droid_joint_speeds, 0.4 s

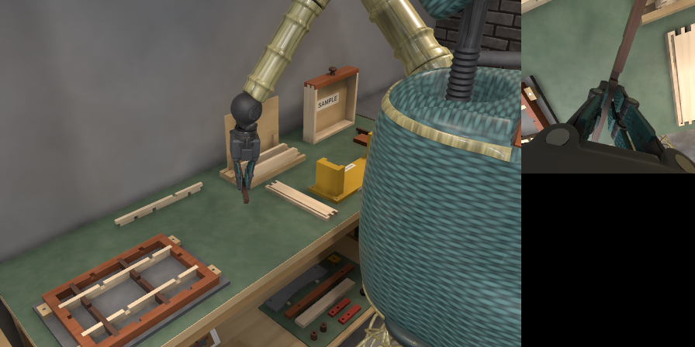R joints 136 23 26 123 -67 -34 115, 618 -136 133, 7 5 -100, -76 -64 -8, 11. Torso joints 655. Base. Camera -78 879 876, 46 -73 -51, -85 -52 -2

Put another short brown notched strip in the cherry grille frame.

[-0.20, -0.31, 0.37, -0.20, 0.14, -0.15, -0.18, 1.00, -0.002, 0.000, 0.000, 0.000]
